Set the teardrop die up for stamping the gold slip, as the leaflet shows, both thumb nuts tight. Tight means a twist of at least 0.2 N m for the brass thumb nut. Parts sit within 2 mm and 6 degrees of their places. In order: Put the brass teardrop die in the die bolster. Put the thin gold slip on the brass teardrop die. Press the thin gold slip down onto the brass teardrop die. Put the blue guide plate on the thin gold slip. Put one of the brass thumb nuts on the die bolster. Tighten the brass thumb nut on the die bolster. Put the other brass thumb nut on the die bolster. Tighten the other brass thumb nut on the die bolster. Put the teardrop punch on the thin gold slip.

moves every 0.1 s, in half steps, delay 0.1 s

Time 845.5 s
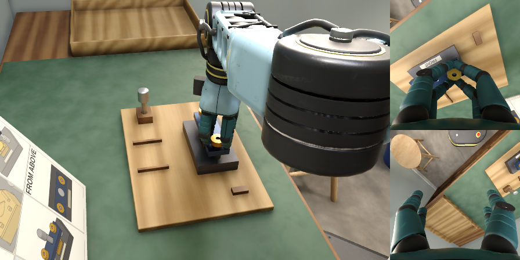C538 R536554489500600500453500412112t519434631i519566631m481566631r481434631e610512507 L517612389500600500464500407000t519504630i519493631m481494630r481505631e530539315

L502498499498656501500t500490495e497498503
L502500499500656500500
L501498497500654500500
L503498497500654500500e500498500
L503498497500654500500
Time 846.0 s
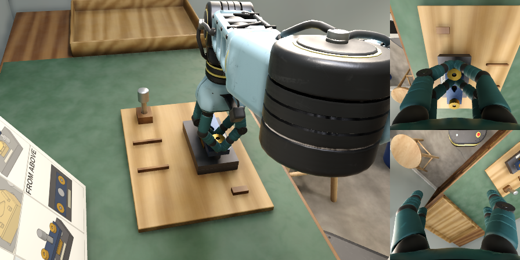C538 R536554489500600500453500412112t519434631i519566631m481566631r481434631e610512507 L517612389500600500401500488000t519504630i519493631m481494630r481505631e530540315

L503500497500656500500t499493496i500514493m500511494r500488493
L503500497500656500500t499504499i500501497m500500498r500500498e499498503
Lt500516501i500488500m500486501r500514500
L501498496500514500500t500517501i500482501m500481502r500518501
L501498497501428502500t500516500m500480501r500517500
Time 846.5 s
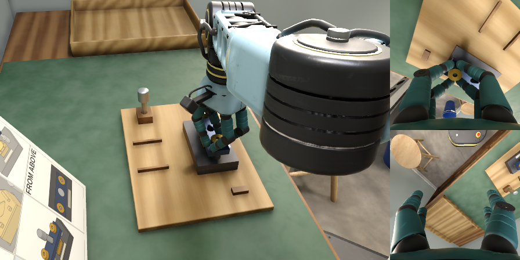C538 R536554489500600500453500412112t519434631i519566631m481566631r481434631e610512507 L517612389500600499433500574010t519514631i519488630m481488630r481512630e530540315

L500498500501374502500t500508500m500490500r500510500
L503498501501356502500m500497500r500504500e499496503
L503496501500350500500
L501496502500350500500
L496498508500350500500r500499500e493496511
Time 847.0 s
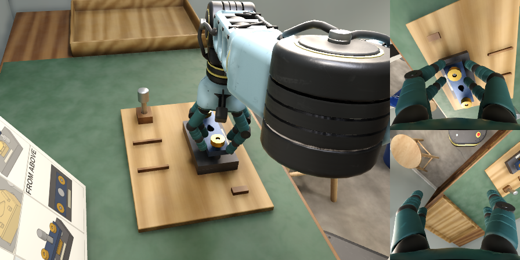C538 R536554489500600500453500412112t519434631i519566631m481566631r481434631e609512507 L517612389500600500400500499034t519525631i519475631m481475631r481525631e530540315

L491498509500350500500
L486498509500350500500e493492511
L482498502500348500500e496494508
L479498494501348502500e501496497
L483498487501348502500e504500494
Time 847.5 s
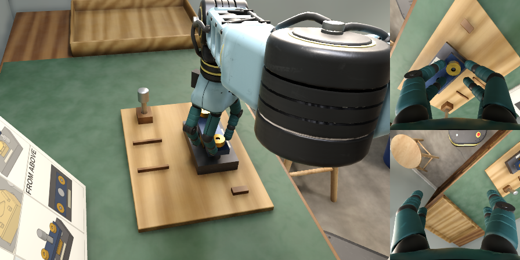C538 R536554489500600500453500412112t519434631i519566631m481566631r481434631e609512507 L514611390500600499451500413034t519525631i519475631m481475631r481524631e529539317

L492496482501350502500e508504487
L498496482500376500500e508504487
L503498489500420500500
L503498495500462500500
L504500499
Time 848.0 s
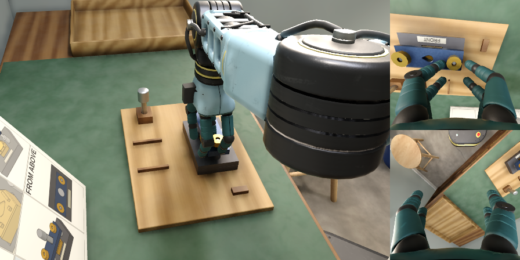C538 R536554489500600500453500412112t519434631i519566631m481566631r481434631e610512507 L512611387500600500533500405034t519525631i519475631m481475631r481524631e530539315

hold
hold
L501498504500524500500
L501498508500542500500t500495500i500506500m500506500r500495500
L501498508500542500500
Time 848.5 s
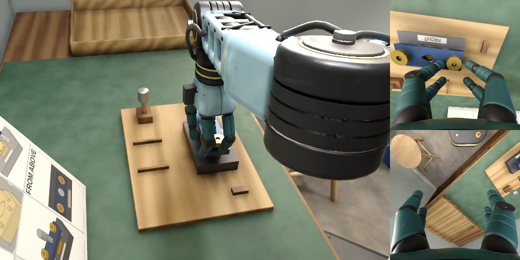C538 R536554489500600500453500412112t519434631i519566631m481566631r481434631e610512507 L513611387500600500530500405033t519525631i519475631m481475631r481524631e530539314

Lt500495500i500506500m500506500r500495500
Lt500495500i500501499m500506500r500495500
L503498501t500495500m500506500r500495500
Lt500500499m500506500r500495500
Lt500501500m500506500r500495500
